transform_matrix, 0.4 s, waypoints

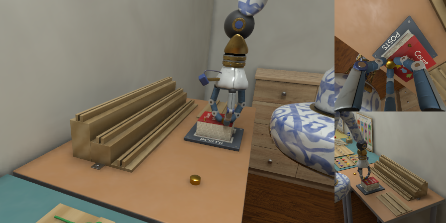R 346 41 76, 1 0 -100, 26 -97 0, 19, tips 0 -18 146, 16 8 147, -15 8 146. Base. Camera 277 701 301, 34 -89 -31, -93 -37 5
matrix: 0.967 0.255 0.005 0.346 0.255 -0.967 0.002 0.041 0.006 -0.001 -1.000 0.076; gripper: 0.019; thumb: 0.000 -0.018 0.146; index: 0.016 0.008 0.147; middle: -0.015 0.008 0.146
base: 0.000 0.000 0.000

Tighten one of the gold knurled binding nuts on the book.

matrix: 0.787 -0.617 0.005 0.347 -0.617 -0.787 0.004 0.041 0.002 -0.006 -1.000 0.077; gripper: 0.005; thumb: 0.000 -0.015 0.145; index: 0.011 0.006 0.144; middle: -0.011 0.006 0.145
